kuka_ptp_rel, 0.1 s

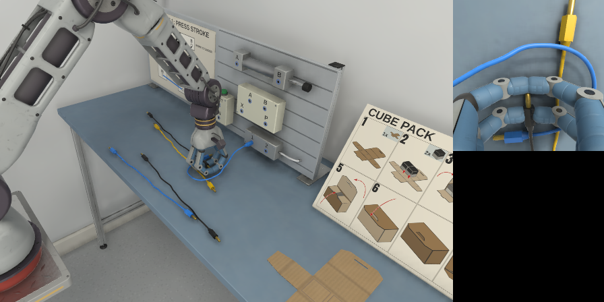R joints -1 38 104 -12 38 -162, 863 -21 -1, 0 -12 -99, -99 12 -2, 0, tips 19 -4 130, 18 4 131, -18 12 127, -18 -10 128. Torso joints 334. Base. Camera 333 -640 635, 57 59 -57, 74 -67 5

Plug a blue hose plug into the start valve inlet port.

PTP_REL {A1 -0.16, A2 -0.30, A3 -1.49, A4 0.81, A5 1.84, A6 0.38}
